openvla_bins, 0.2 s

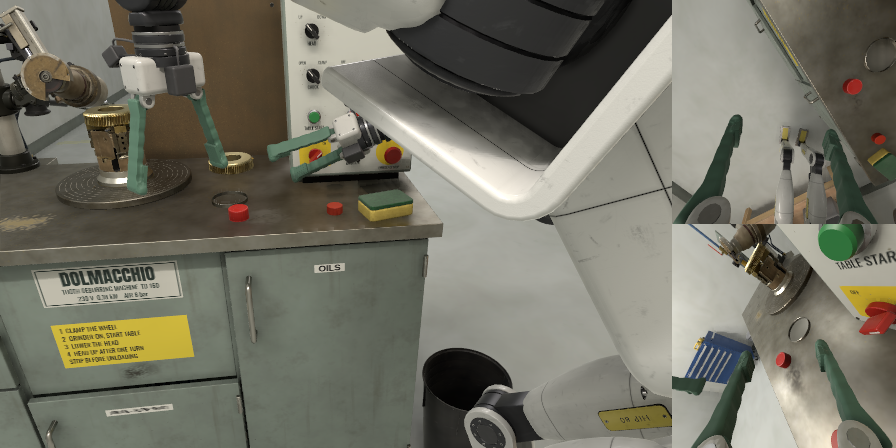R -97 -121 912, -92 34 21, 30 26 92, 96. L -228 -77 672, 1 90 44, 61 -35 71, 124. Camera 1205, -1 -90 -44

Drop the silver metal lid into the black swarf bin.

101 131 137 145 147 116 197 128 128 128 128 128 128 255
